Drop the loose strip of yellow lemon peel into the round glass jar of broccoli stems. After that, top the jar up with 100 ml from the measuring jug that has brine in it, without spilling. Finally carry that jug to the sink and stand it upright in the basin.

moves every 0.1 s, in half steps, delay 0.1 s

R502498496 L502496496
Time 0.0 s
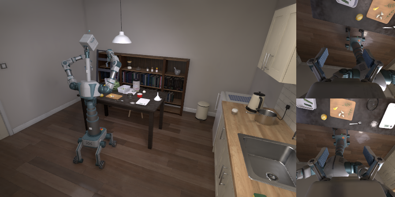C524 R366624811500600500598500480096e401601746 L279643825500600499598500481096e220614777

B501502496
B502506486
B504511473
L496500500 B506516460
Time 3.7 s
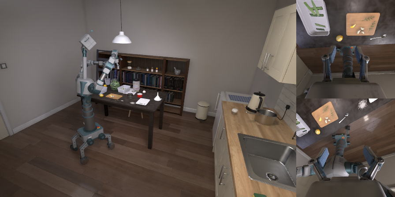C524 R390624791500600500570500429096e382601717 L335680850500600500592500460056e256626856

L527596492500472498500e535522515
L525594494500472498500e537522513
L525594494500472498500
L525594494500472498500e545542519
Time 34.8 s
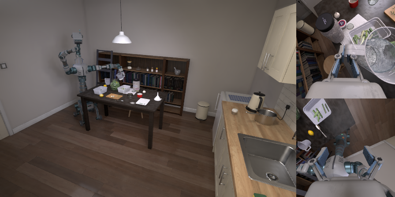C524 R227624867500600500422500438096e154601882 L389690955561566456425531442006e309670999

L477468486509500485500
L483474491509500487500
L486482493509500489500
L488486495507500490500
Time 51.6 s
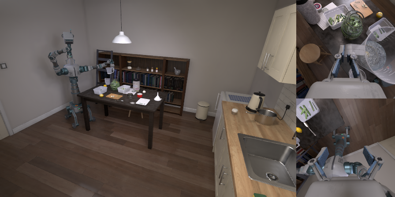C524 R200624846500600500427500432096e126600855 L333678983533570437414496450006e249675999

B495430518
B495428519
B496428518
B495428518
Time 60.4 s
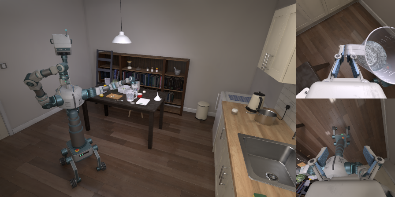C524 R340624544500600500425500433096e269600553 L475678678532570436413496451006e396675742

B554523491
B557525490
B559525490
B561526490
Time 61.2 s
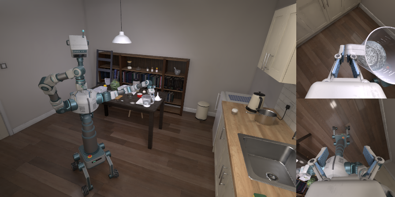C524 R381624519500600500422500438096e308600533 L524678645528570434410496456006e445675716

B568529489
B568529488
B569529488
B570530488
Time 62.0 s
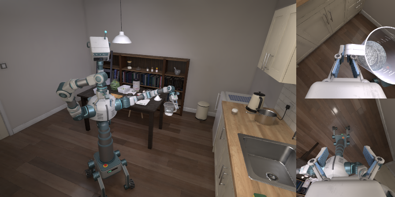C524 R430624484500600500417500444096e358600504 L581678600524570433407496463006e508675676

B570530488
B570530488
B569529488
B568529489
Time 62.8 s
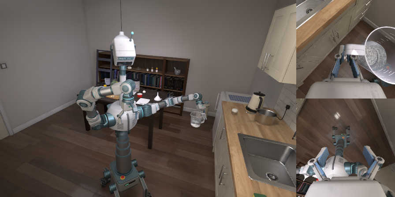C524 R477624445500600500414500450096e407600470 L636678550519570431405496470006e568675631

B563527489
B562526489
B560526490
B557524490
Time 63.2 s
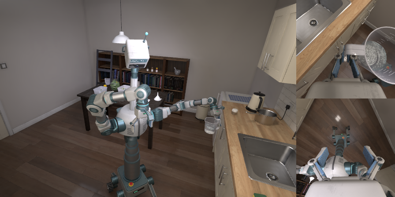C524 R497624427500600500412500452096e428600454 L660678526516570430404496473006e594675610

B556524490
B553523491
B550522492
B548520492
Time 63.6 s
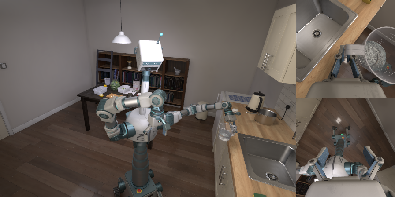C524 R515624410500600500411500455096e446600439 L680678504514570430403496476006e617675590

B546520492
B543519493
B540517493
B538516493
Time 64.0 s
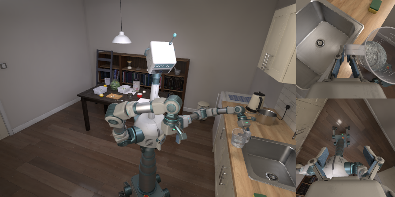C524 R529624395500600500410500457096e461600426 L697678486513570430403496478006e636675573

B535515494
B532514495
B529512495
B525511495
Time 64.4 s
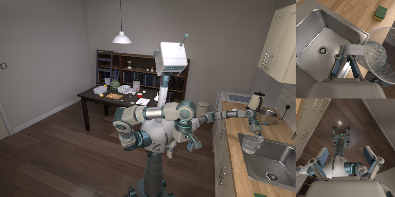C524 R540624384500600500409500459096e472600416 L709678471511570430402496480006e650675559

B522510496
B519508497
B516507498
B513505498
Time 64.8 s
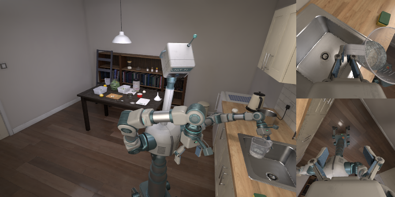C524 R547624376500600500408500460096e481600408 L717678461511570429402496481006e660675549

B509504498
B505502499
B502501500
hold
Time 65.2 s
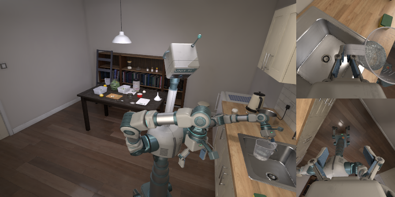C524 R549624373500600500408500460096e482600406 L720678458510570429402496481006e662675547

hold
hold
hold
hold
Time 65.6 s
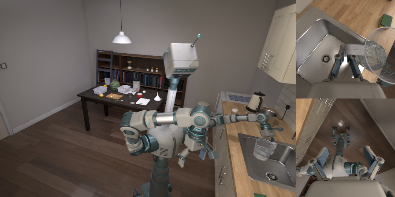C524 R549624373500600500408500460096e483600406 L720678458510570429402496481006e662675547

hold
L504498502
L512504503
L524514502
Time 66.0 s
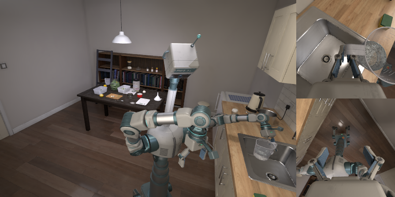C524 R549624373500600500408500460096e483600406 L720678458510570429402496481006e662675547

L538522503500498502500
L548534504
L552544504500496500500
L548554502
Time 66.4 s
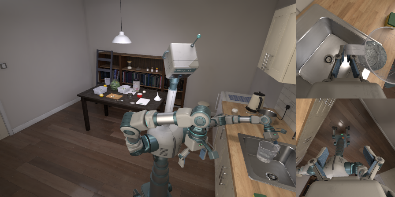C524 R549624373500600500408500460096e483600406 L729684458510570429402495481006e664674544

L538560501
L524568500
L514574499
L508576497
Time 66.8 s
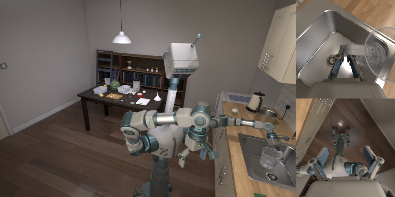C524 R549624373500600500408500460096e483600406 L738699458512570430402496480006e666674541

L504576494
L504574494
L508574495
L513572493
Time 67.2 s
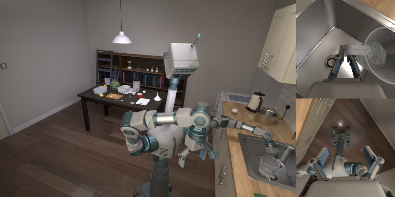C524 R549624373500600500408500460096e483600406 L740717457512570430402496479006e667674540

L513566493
L511560493
L508552495
L506544496
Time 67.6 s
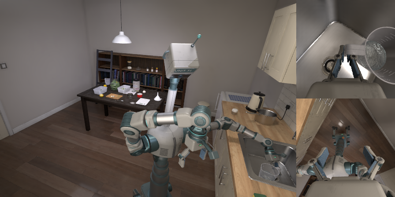C524 R549624373500600500408500460096e483600406 L744734454512570430402496479006e670676531

L504534498
L500524498
L496516500
L498510502
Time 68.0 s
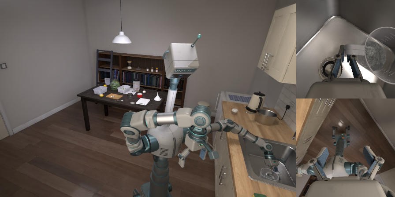C524 R549624373500600500408500460096e483600406 L746743454512570430402496479006e672676527

L496506502
L494502500
L496502500
hold
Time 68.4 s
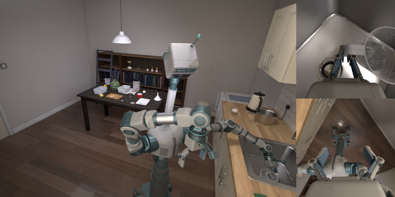C524 R549624373500600500408500460096e483600406 L746744454512570430402496479006e672677526

hold
L496504500500500498513
hold
hold
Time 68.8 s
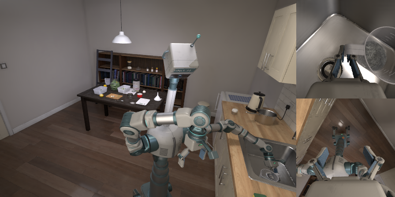C524 R549624373500600500408500460096e483600406 L746745454512570430402496479007e672677526

hold
L496492504
L495488508
L495484512
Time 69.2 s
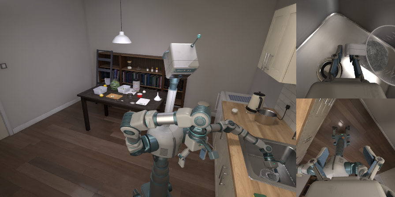C524 R549624373500600500408500460096e483600406 L746745454512570430402496479019e672677526

L494474522
L492464529
L491454537
L491448539
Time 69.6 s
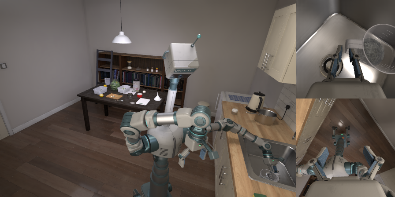C524 R549624373500600500408500460096e483600406 L746741458512570430402496479019e671676531

Re508502497 L491436535e483504533
L490424529
L488410521
L483402513
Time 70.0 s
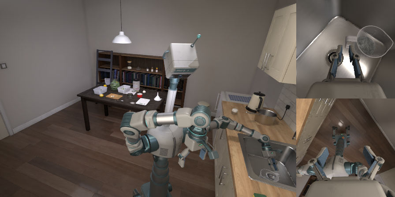C524 R549624373500600500408500460096e483600406 L744728466512570430402496479019e666676540

L475396508
L467394512500500500540
L459396515500500500540
L451402516498500500540
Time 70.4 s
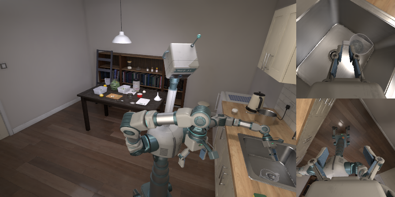C524 R549624373500600500408500460096e483600406 L739704469513570430402497479025e662674548

L451414516498502502540
L457426515500502502540
L469446510500502500527
L478466504
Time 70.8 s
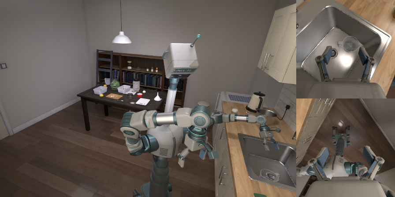C524 R549624373500600500408500460096e483600406 L730687472513570430402496479093e658673552

L488484501
hold
hold
hold
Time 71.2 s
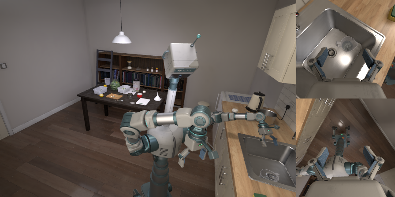C524 R549624373500600500408500460096e483600406 L728684473512570430402496479096e658673552

hold
hold
hold
hold
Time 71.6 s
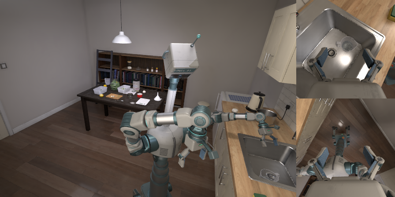C524 R549624373500600500408500460096e483600406 L728685473512570430402496479096e658673552

L496496500
hold
hold
hold
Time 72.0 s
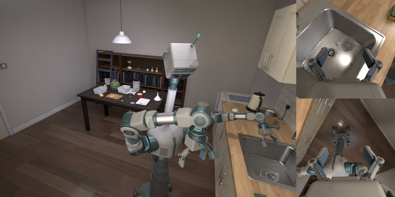C524 R549624373500600500408500460096e483600406 L728685472512570430402496480096e658673552

hold
hold
hold
hold
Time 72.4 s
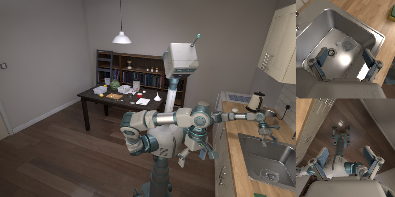C524 R549624373500600500408500460096e483600406 L728685472512570430402496479096e658673552

hold
hold
hold
hold
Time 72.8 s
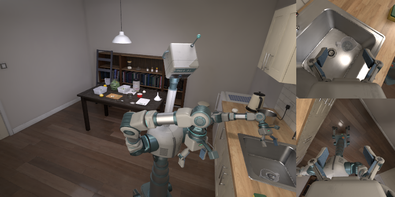C524 R549624373500600500408500460096e483600406 L728685472512570430402496479096e658673552

done
